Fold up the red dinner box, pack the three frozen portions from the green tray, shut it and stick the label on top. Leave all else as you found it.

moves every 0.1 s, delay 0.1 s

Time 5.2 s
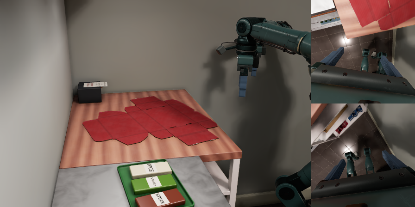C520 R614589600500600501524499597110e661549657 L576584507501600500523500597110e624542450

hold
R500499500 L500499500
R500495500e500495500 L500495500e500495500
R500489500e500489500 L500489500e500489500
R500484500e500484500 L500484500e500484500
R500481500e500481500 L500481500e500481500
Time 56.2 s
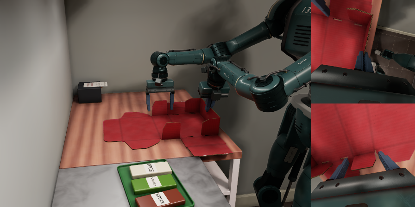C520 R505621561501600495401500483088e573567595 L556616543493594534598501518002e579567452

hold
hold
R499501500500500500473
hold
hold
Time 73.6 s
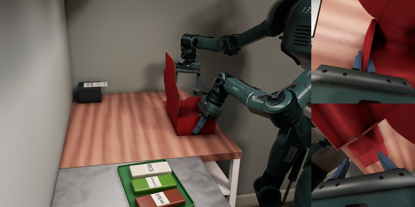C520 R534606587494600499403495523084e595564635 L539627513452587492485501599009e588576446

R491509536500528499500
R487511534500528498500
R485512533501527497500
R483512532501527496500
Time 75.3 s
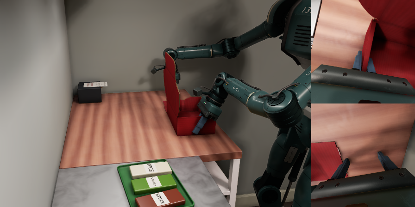C520 R520627624505600501474500596084e592567630 L539627513452587492484501599009e588576446

R501502492
R501502489
R500502491
hold
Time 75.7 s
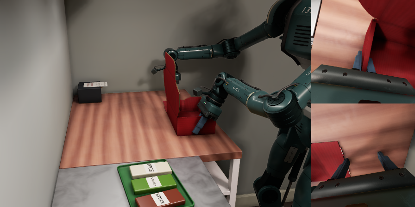C520 R521627621505600502475499597084e593568630 L539627513452587492484501599009e588576446

hold
hold
R499499497497500511500
R499496496493500523500
R500492496490499528500
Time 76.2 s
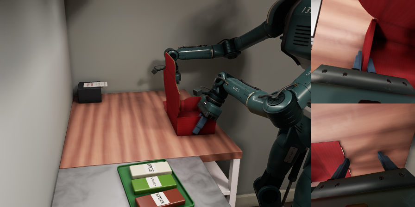C520 R520627621499600501475499597084e595568632 L539627513452587491484501599009e588576446

R499490494488499527500
R499490491485501523500e541493523
R501490488482504518500
R502491483477503510500
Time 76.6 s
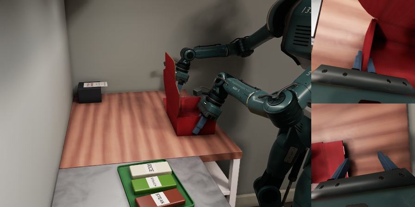C520 R521624620462592486476505597084e615567644 L539627512452587491485501599009e588576445

R502492478474500502500
R498487472475491497500
R496480464478482497500
R495476456479480498500
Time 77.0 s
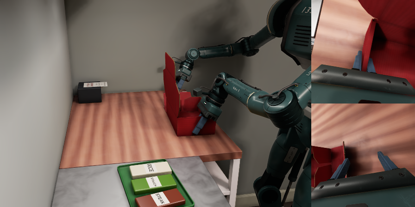C520 R521620614455581462477531592084e619568645 L539627512452587491484501599009e588576445

R497477452478483498500
R497481451479486498500
R498485450481488498500
R498491450483490498500
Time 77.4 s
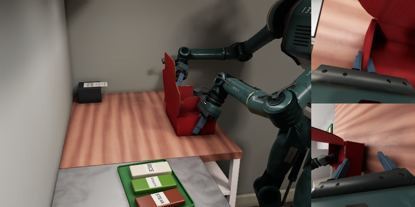C520 R520609594474562426456560566084e610574637 L539627512452587491483501599009e588576446

R498497454486493498500
R498500471492496499500
R499501490
hold
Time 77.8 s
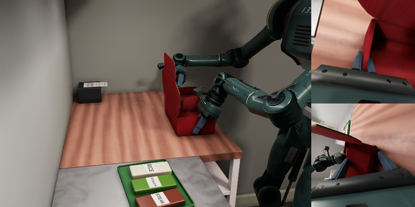C520 R520606576485546413451573547084e604579628 L538627512453587490483501599009e588576446

R499502500
R501502500501501500470
R511504499504503500500
R521506498509505501500
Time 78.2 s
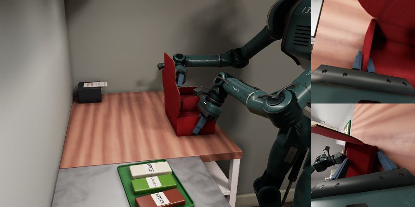C520 R520606576484546413451573548079e604579629 L538627512452587491483502599009e588576446

R519505493515508501500
R510503488520510502500
R502502485522512502500
R499502485523512503500
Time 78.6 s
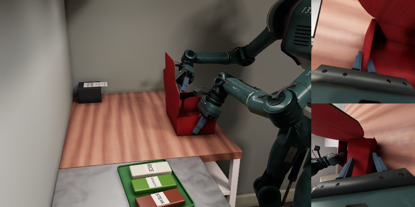C520 R527608573474562426456561566055e613577636 L539627513452588492485501599009e588576446

R497502486523513504500
R496503486523513503500
R496505487522513503500
R495508489522514503500
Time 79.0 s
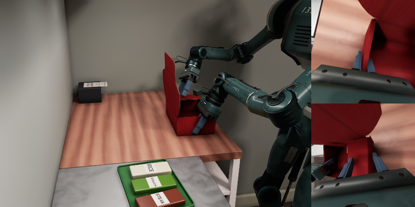C520 R527608567460580456468533589054e609576635 L539627513452588491484501599009e588576446

R496517495522514503500
R496526502522513503500
R500528508523513503500
R503524511522512503500
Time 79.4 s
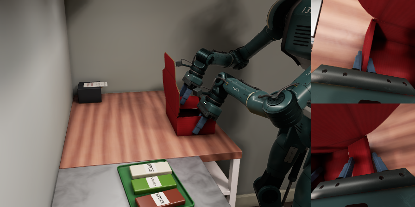C520 R526614564451587491486502599054e602581625 L538627513452588491484501599009e588576446

R503513508514508502500
hold
R500502501501500500497
R499502501500500500496
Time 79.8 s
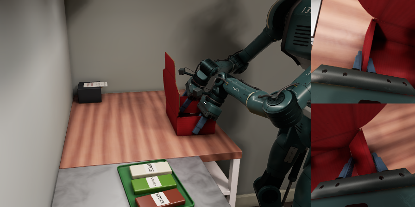C520 R527620567449585515498481598055e600584619 L538627513452588491484501599009e588576446

hold
R499502500500500500503
hold
R499501500
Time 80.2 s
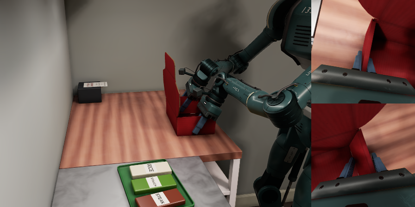C520 R527621567448584515498481598054e600584619 L538627513452588491484501599009e588576446

hold
hold
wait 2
R499500501
hold
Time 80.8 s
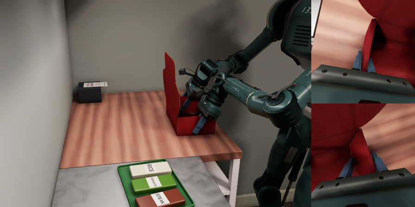C520 R527621567448584515498481598054e600584619 L538627513452588491484501599009e588576446

hold
R498500505500500500460
R498500509500500500460
R498501509498499499460
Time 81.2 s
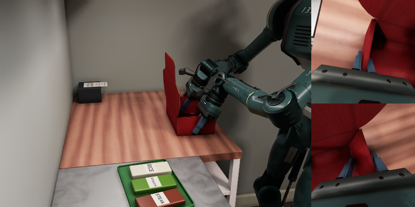C520 R527620567448584515498482598052e600584619 L538627513452588492484501599009e588576446

R498501507497498499466
hold
hold
hold
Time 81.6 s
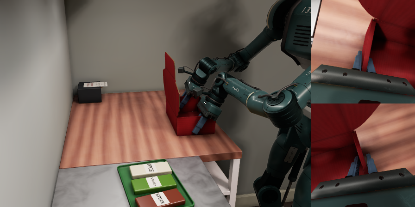C520 R526620571449585511495485599019e602582623 L538627513452588492484501599009e588576446

hold
hold
hold
hold
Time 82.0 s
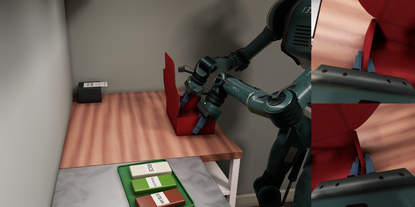C520 R527620570448585506492489599014e603582624 L538627513452588492485501599009e588576445

R499508499500501499500
R499512497496499498500
R500515497496499498500
R500520499498500498500
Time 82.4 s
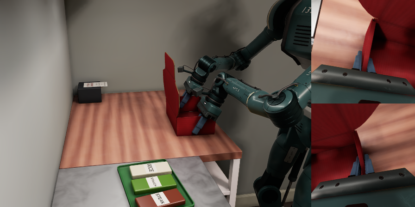C520 R526620569449586498488495599011e604581626 L538627512452588492485501599009e588576446

R500523499
R500525500
R501525500
R501524500
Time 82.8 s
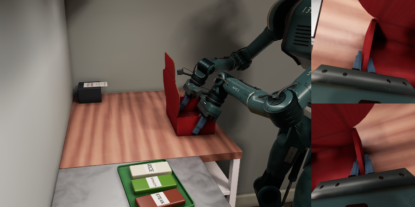C520 R526624569449586494487499599011e606582627 L538627512453588491484501599009e588576446

R502522501
hold
hold
hold
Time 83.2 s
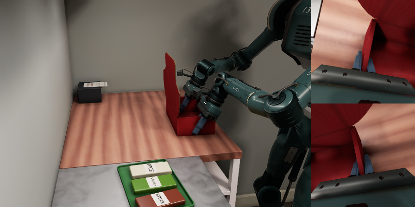C520 R526624569449586494487499599010e606582626 L538627512453588491484501599009e588576446

R494511493502502499500 L490505492
R486503486501502499500 L479502483
R476501477 L470501475500501502500
R472501472501502501500 L468501471
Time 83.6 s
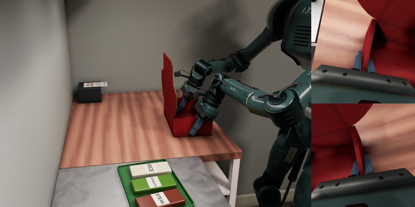C520 R522625565451587495488499599010e603583623 L534627509453588492486501599009e587575444

R470501470501502501500 L469501471499500503500
R471502472 L471501473
R481502482 L481501484e498492493
L492501495
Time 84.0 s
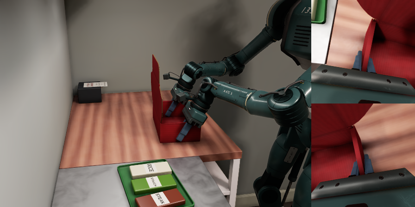C520 R511624553451587495488499599010e593584610 L522627497452587492486501599009e587572438

hold
hold
R500502499501502500534 L499500501500500501540
R500498499 L499496501500500501540
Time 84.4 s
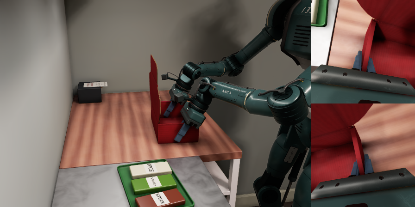C520 R510624553450587495489499599011e592584608 L521627496452587492486501599011e587570437

R500481499e493493502 L500477500500500501540
R499460500501500501500 L500455498500500501540
R499449502500498502500 L503448493500500501532
R498450504498495503500 L507455484
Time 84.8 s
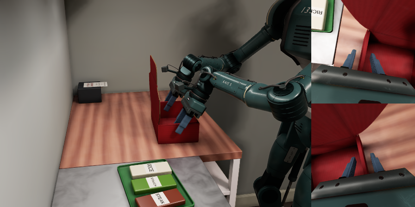C520 R510613553450586496489498599044e589581608 L521614496451587493487501599047e585567435

R495461509496488507500 L512473468500499499500
R494474514495481510500 L516491454500499498500
R494482517494478512500 L514502447500499498500e529489457
R494483517493477513500 L506504446501499498500e528486461
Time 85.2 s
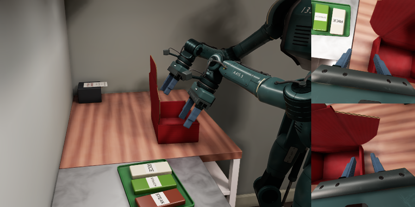C520 R508598557443580481470501595044e590577617 L526605481452588492486501599066e590562424

R495484517493477512500 L489509451501499497500
R495484517493477512500 L472514458501499497500
R495484517493477512500 L460516465500498498500
R496485516493479512500 L455517470500498498500
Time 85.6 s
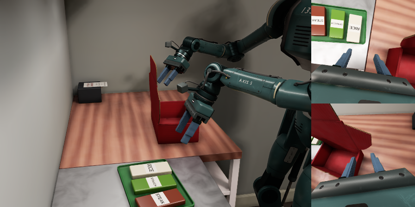C520 R506592564440568457443502582044e598572632 L522608463455589493485500599066e598558412

R497489511495487508500 L454517473
R499496504498495503500 L457516475501499499500
R500500499 L472510484
L490504495500500500500
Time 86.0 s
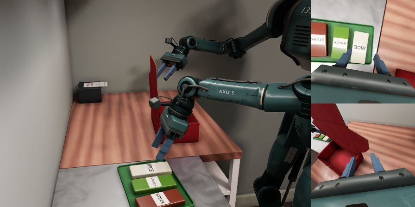C520 R505587568443557441428500569044e602568637 L502616450458591493482499598066e592558419

hold
hold
hold
hold
R501500499
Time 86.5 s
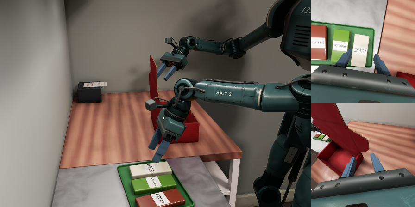C520 R505587568443558441428500569044e602569637 L501616450458591493482500598066e591558420

hold
hold
hold
L497513496500497500500
L495526493500494500500
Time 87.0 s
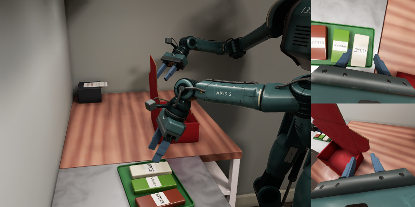C520 R505587568443558441428500569044e602569637 L501616450458591493482500598066e591559420

L495531494500494499500e496507511
L496525497
L498513499
hold
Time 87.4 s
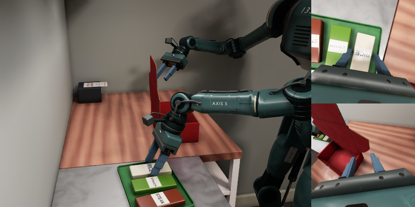C520 R505587568443558441428500569044e602568637 L499627448459591490476500597066e589561424

L500500500
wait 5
L501499500
hold
hold
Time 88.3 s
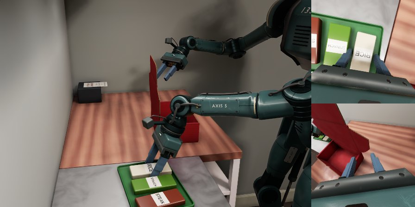C520 R505587568443558441428500569044e602568637 L499628448459591490476500597066e589562424

hold
L500500500500500500497
hold
L500500500500500500497
L499500500500500500497
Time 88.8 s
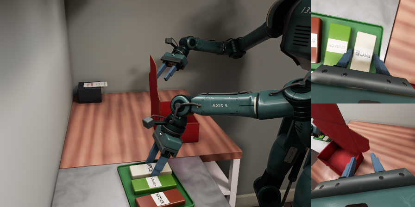C520 R505587568443558441428500569044e602568637 L500628448459591490476500597063e589562424

L499500500500500500497
L500500500500500500497
L500500500500500500497
L500500500500500500497
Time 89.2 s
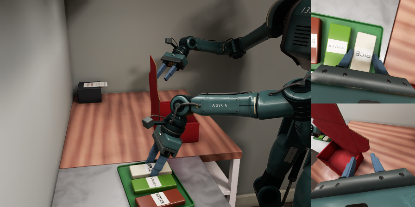C520 R505587568443558441428500569044e602568637 L499628448459591490476500597057e589562424

L500500500500500500497
hold
L500500500500500500497
L500500500500500500497
L500500500500500500497
L500500500500500500497
L500500500500500500497
hold
L500500500500500500497
L502492501
L506477503
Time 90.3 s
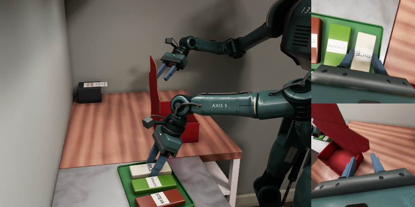C520 R505587568443558441428500569044e602568637 L499628447459591490476500597053e589562424

L515467509
L528470518500501501500
L538476524500502500500
L542479526500502500500
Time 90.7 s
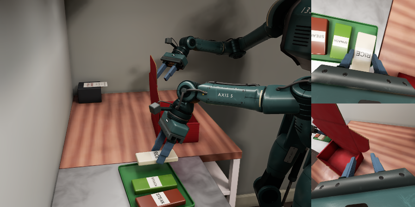C520 R505587568443558441428500569044e602568637 L506618451459591490476500597053e592559419

L542480529500502500500
L540482533500502500500e505497494
L532484539500502499500
L523487546500502499500
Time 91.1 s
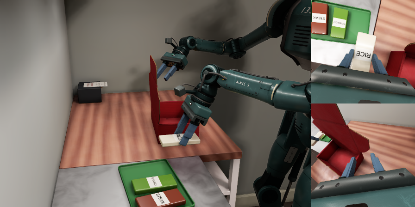C520 R505587568443558441428500569044e602568637 L523609463458590491479500598053e597558414

L512491551
L502495553500502500500
L495498555501502500500e473506539
L492499554501502500500e474503542
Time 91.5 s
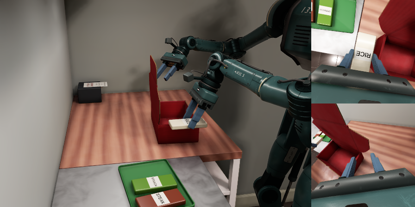C520 R505587568443558441428500569044e602568637 L529605484459591492482500598053e589561424

L491499553500502500500e476502545
L491499553500502500500e479502547
L491499554e482500548
L490499554500502500500
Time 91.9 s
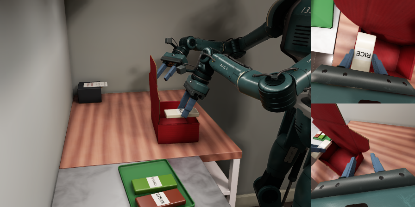C520 R505587568443558441428500569044e602568637 L525605504459591493484500599053e579562442

L490499553
L491499553501502501500
L493499542
L497499521
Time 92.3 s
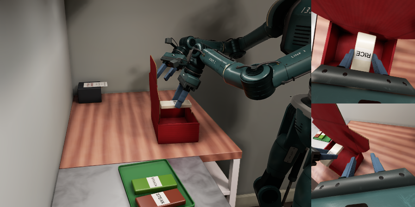C520 R505587568443558441428500569044e602568637 L521605529459591494486500599053e574561464

hold
hold
hold
hold
